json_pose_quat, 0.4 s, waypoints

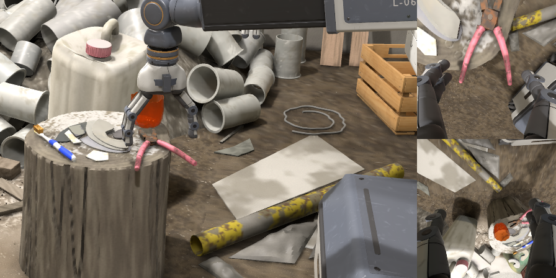R 460 -314 533, 0 0 -100, 0 100 0, 126, tips 0 -75 146, 12 74 147, -12 74 147. L 615 -86 354, 0 0 -100, -91 -42 0, 114, tips 0 66 145, 12 -65 147, -12 -65 147. Camera 393 1152 890, 9 -91 -40, -99 -12 5
{"right": {"position": [0.460, -0.314, 0.533], "rotation": [0.001, 0.000, -1.000, 0.000], "gripper": 0.126, "thumb": [0.000, -0.075, 0.146], "index": [0.012, 0.074, 0.147], "middle": [-0.012, 0.074, 0.147]}, "left": {"position": [0.615, -0.086, 0.354], "rotation": [0.000, 0.842, -0.540, 0.003], "gripper": 0.114, "thumb": [0.000, 0.066, 0.145], "index": [0.012, -0.065, 0.147], "middle": [-0.012, -0.065, 0.147]}}

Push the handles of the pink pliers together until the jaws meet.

{"left": {"position": [0.615, -0.086, 0.324], "rotation": [0.004, 0.839, -0.543, 0.007], "index": [0.012, -0.066, 0.146], "middle": [-0.012, -0.066, 0.146]}}
